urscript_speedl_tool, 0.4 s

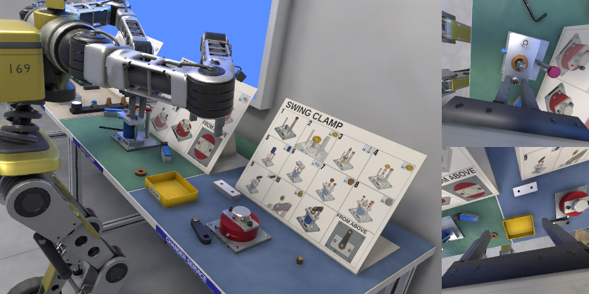R 4 370 1001, 0 100 0, 59 0 -81, 108. L -219 449 1228, -4 100 5, 79 0 61, 22. Base. Camera 567, 5 40 92, 99 -12 0

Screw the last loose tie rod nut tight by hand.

speedl(in_tool([0.000, 0.000, 0.000, 0.00, 0.00, 0.00]), a=5) # right
rq_move(5) # right
speedl(in_tool([0.002, 0.000, -0.001, 0.00, -0.13, 0.00]), a=5) # left
rq_move(204) # left
set_base([0.000, 0.000, 0.000])
